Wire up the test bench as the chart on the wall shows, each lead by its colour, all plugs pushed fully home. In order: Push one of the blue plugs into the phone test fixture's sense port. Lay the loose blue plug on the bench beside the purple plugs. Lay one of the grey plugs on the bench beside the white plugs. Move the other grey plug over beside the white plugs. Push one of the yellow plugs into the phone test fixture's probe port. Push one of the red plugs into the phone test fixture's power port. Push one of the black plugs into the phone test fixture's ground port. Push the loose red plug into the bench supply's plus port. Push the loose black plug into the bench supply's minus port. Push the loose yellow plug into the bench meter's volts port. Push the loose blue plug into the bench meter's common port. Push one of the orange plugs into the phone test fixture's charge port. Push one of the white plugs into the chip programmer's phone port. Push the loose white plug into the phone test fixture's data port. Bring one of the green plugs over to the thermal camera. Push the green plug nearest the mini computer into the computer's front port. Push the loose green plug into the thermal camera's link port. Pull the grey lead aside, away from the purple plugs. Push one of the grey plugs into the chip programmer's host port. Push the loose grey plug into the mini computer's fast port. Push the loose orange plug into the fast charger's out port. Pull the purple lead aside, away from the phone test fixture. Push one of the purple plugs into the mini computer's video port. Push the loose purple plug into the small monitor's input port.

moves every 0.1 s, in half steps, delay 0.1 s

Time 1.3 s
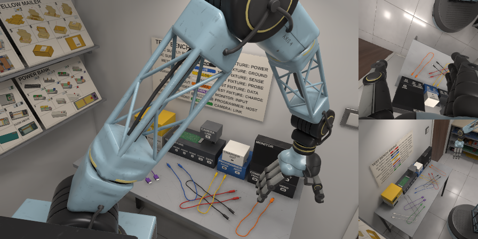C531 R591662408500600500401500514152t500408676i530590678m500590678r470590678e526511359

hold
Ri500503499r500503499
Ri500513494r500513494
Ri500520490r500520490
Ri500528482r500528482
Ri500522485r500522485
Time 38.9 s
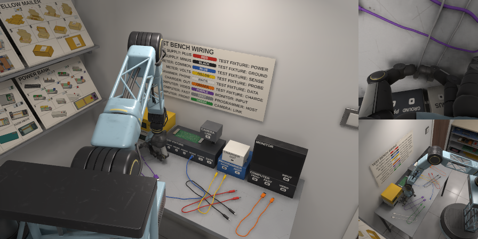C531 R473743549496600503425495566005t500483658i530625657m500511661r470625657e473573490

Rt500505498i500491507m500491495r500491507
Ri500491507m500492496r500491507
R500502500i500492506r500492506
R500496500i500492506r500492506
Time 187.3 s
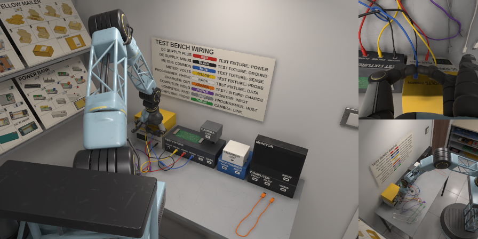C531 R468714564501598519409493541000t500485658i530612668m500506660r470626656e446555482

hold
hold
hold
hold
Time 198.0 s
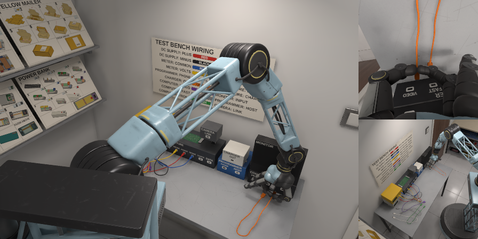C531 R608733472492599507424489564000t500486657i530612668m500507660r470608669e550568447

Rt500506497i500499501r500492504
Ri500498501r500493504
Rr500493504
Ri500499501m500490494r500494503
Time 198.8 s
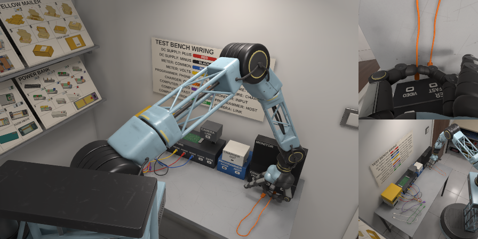C531 R608733472492599507424489564000t500486657i530616665m500507660r470608669e551568447

Ri500504496r500512492
Ri500505496r500511492
Ri500505496r500510492
Rr500507493
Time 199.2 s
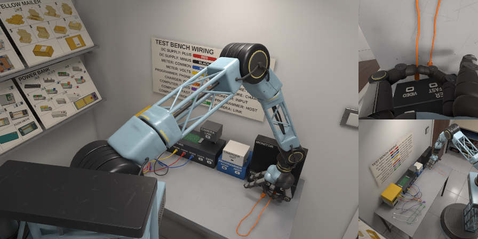C531 R608733472492599507424489564000t500486657i530614666m500507660r470621660e551568447

hold
hold
R494472486502498498500
R489440470e487438476
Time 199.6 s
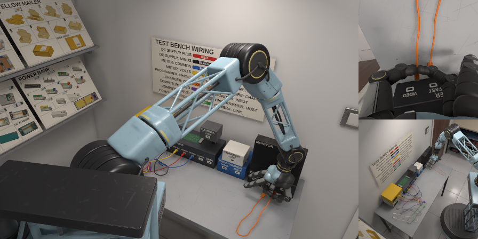C531 R608733472492599507424489564000t500486657i530614666m500507660r470625655e550567446

R485404452504496496500e477406459
R479388443504494496500e469392447
R480380439506494496500e464386435
R480378437506494498500
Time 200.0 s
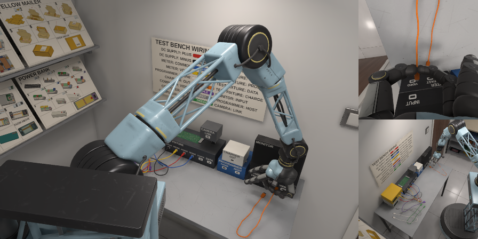C531 R604710460495599511421490561000t500486657i530614666m500507660r470626655e544545435

R478378439504494498500
R477376443504494498500
R475374451502494498500e433408444
R475372455502496500500e425414450
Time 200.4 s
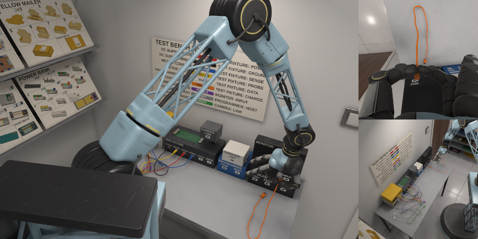C531 R600688450497599514419490557000t500486657i530614666m500507660r470626655e533524421

R475372461502496500500e421420452
R475370463504496500500e417424448
R475370463502496500500e415430446
R473370465502496500500e414436442
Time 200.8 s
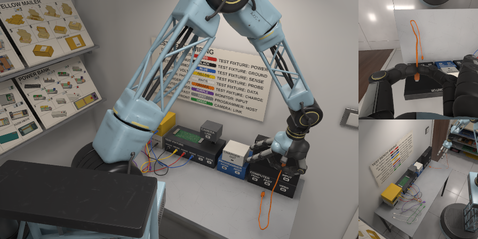C531 R595662442498599517417490554000t500486657i530614666m500507660r470626655e516508410

R473370465502496500500e414442440
R475370465502496500500
R475370463502496500500
R475374465504496500500
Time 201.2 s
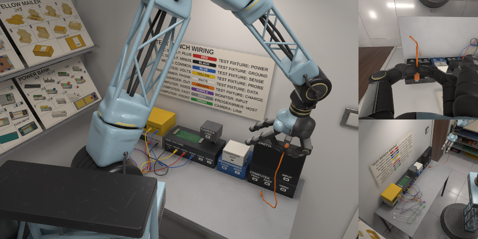C531 R589632434500598519415490552000t500486657i530614666m500507660r470626655e498497397

R479390469
R483414476502498500500
R492452488
hold
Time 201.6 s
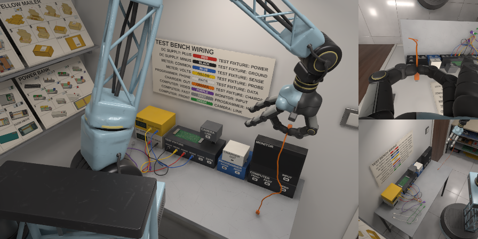C531 R586615429500598521414490550000t500486658i530614666m500506660r470626655e487492387

R502498502
hold
hold
hold
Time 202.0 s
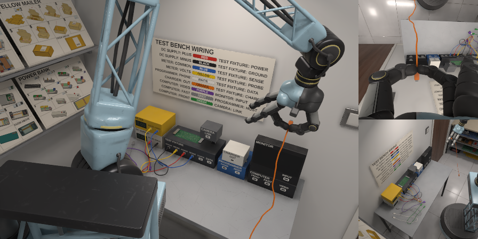C531 R586614429500598521414489550000t500486658i530614666m500506660r470626655e487492388

hold
hold
hold
hold
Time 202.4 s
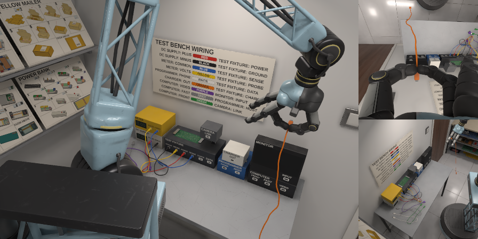C531 R586614429500598521414489550000t500486658i530614666m500506660r470626655e487492388

hold
hold
hold
hold
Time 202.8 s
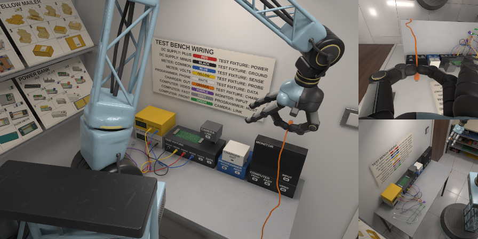C531 R586614429500598521414489550000t500486658i530614666m500506660r470626655e487492388

hold
hold
hold
hold
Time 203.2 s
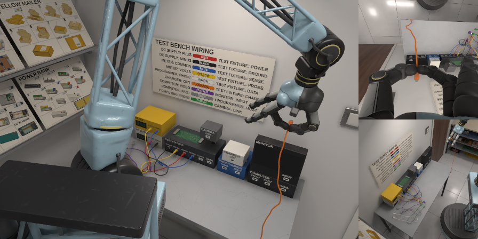C531 R586614429500598521414489550000t500486658i530614666m500506660r470626655e487492388

hold
hold
hold
hold
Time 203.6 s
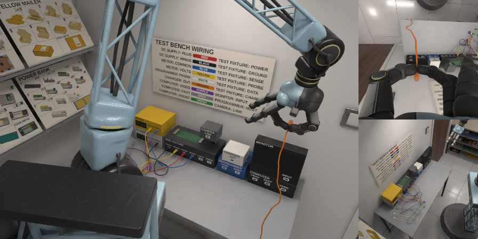C531 R586614429500598521414489550000t500486658i530614666m500506660r470626655e487492388

hold
hold
hold
hold
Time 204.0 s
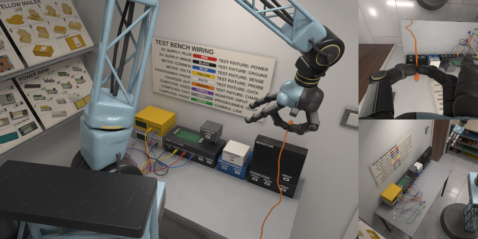C531 R586614429500598521414489550000t500486658i530614666m500506660r470626655e487492388

hold
hold
hold
hold
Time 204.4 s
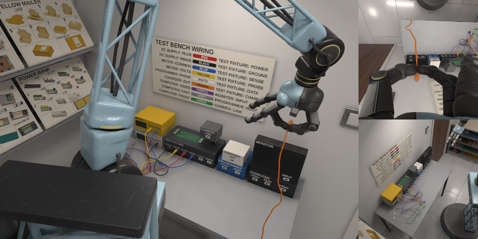C531 R586614429500598521414489550000t500486658i530614666m500506660r470626655e487492388

hold
hold
Ri500505496r500498502
hold
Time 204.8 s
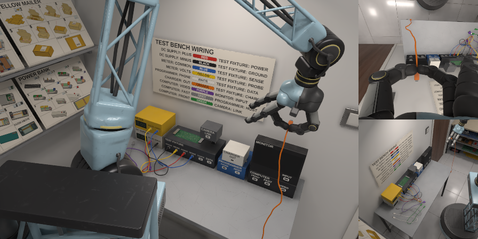C531 R586614429500598521414489550000t500486658i530614666m500506660r470625655e487492388

hold
Ri500505496r500500501
hold
Ri500504496r500502499
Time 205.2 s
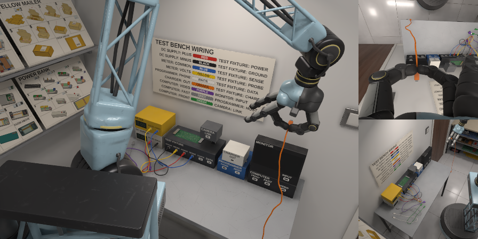C531 R586614429500598521414489550000t500486658i530618663m500506660r470625656e487492388

Ri500504496
hold
hold
R500498514
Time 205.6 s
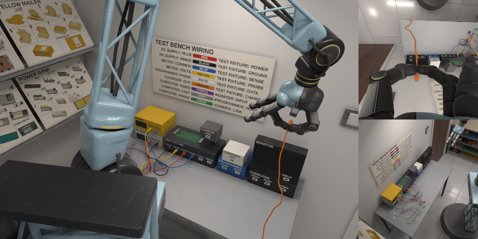C531 R586614429500598521414489550000t500486658i530618663m500506660r470625657e487492388

R497498532
R497498552
R496496560
R496494564
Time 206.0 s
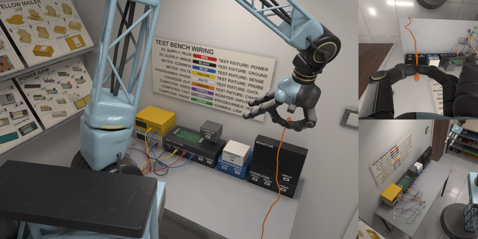C531 R585614436500598520414489550000t500486658i530618663m500506660r470625657e488493390

R496494566
R496496566
R494498568500498498500
R484506572
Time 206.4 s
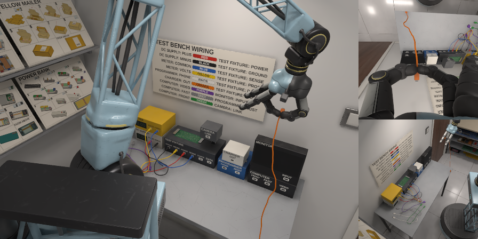C531 R585613451500598520414490550000t500486658i530618663m500506660r470625657e489494395

R468518571500496500500
R442542556500492500500
R421566536500488500500
R404580517502486498500
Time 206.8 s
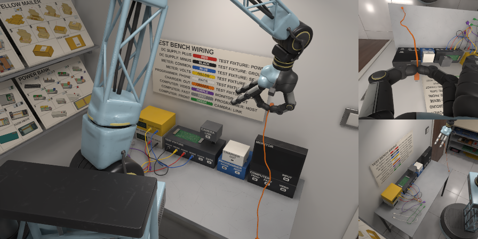C531 R576619463499598519412490546000t500486658i530618663m500506660r470625657e489494398

R398584507502484498500
R396586505500484500500
R400590505500486502500
R406594511500486500500
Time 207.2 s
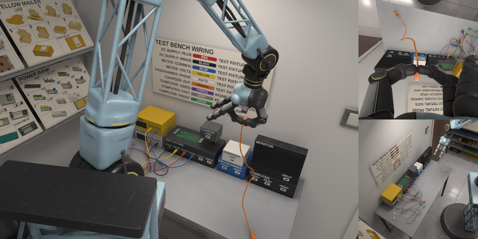C531 R553639465497598520407490536000t500486658i530618663m500506660r470625657e486494399

R411598518500488500500
R419602526500490500500
R429608532500492500500e536528569
R435610536500492500500e544536577
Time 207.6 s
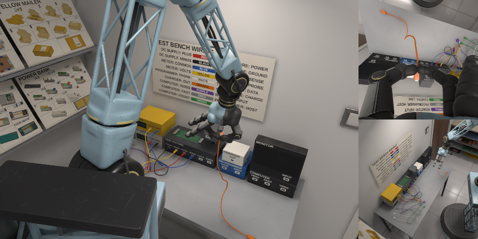C531 R536660469496598519405491529000t500486658i530618663m500506660r470625657e491498409

R437610538500492500500e554544577
R435612538502494500500e564552576
R437612538502494500500
R441612542
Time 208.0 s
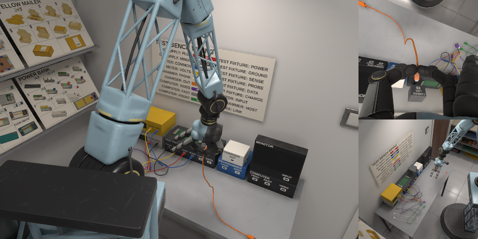C531 R524681476496598519404491525000t500486658i530618663m500506660r470625657e502508426

R449608553
R466602571502506500500
R486594590502514500500
R503586602502522500500
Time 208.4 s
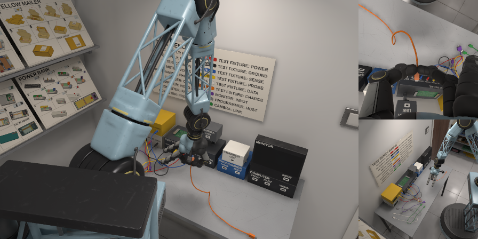C531 R515702487496598518404491526000t500486658i530618663m500506660r470625657e512525445

R515578608502524498500
R529570611502518498500
R537564609502512498500
R538562589e482574568
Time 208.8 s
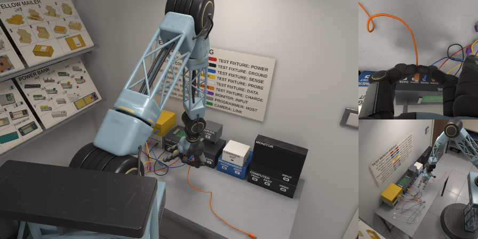C531 R518718509499598518408492539000t500486658i530618663m500506660r470625657e507542464

R530564563502504498500e497570552
R521562539
R515556524
R512544514
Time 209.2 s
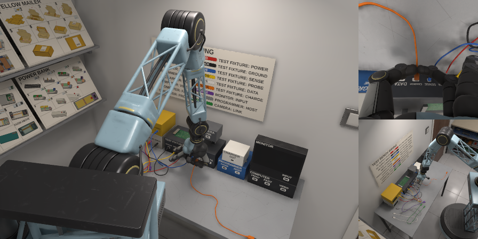C531 R524733521500598518409492541000t500486658i530618663m500506660r470625657e507555473

R508534510
R504518506
hold
hold
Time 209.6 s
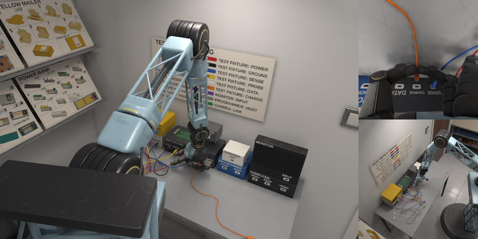C531 R525738522500598519409492541000t500486658i530618663m500506660r470625657e510560474

hold
hold
hold
R506500512500496500500i500502498
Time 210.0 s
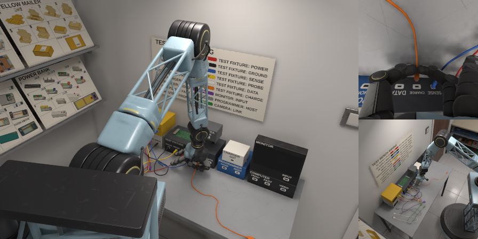C531 R525738522500598519409492541000t500486658i530618663m500506660r470625657e510560474

R511500522500494502500m500492495
R515500528500492502500i500502498
R515500526500494502500i500502498
R509502520500496500500i500502498
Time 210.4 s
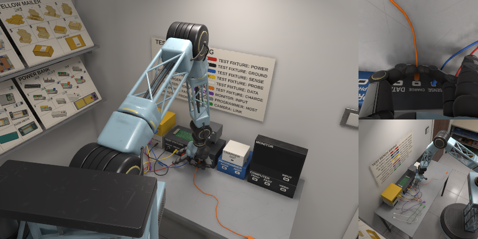C531 R527738527498598519408491537000t500486658i530615666m500506660r470625657e509562476

R504504512i500502498
R502504508
R504502506
R504502506
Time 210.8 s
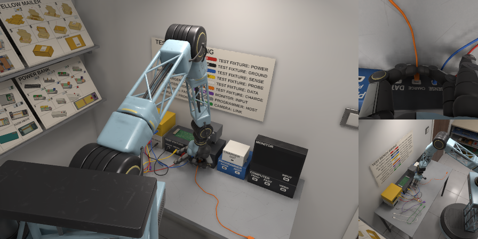C531 R528739529498598519407491536000t500486658i530611668m500506660r470625657e508563477

R504498506
R502494506
R500490506502502500500i500502498m500493496
R500488508502504500500
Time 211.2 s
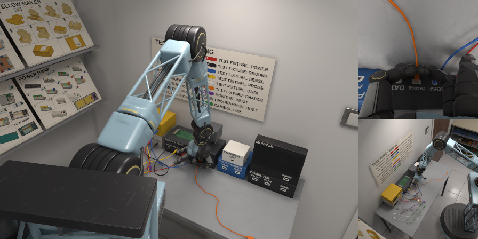C531 R528738529498598519407491537000t500486658i530611668m500506660r470625657e508563477

R500486508i500502498
R498486508500502498500t500504498i500502498
R498486508500504498500i500502499
R500488510500504500500m500495497
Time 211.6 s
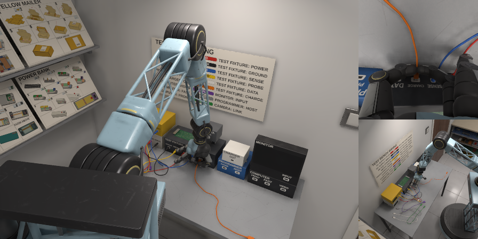C531 R527736529499598519408491539000t500485658i530606671m500507660r470625657e506561477

R504490512500506500500
R504494512
hold
hold
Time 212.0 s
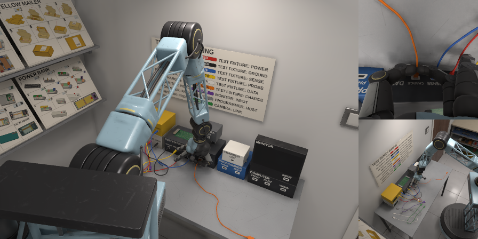C531 R527735530499598519410491542000t500485659i530609670m500507660r470625657e504561477

hold
hold
R504496514
R504496518
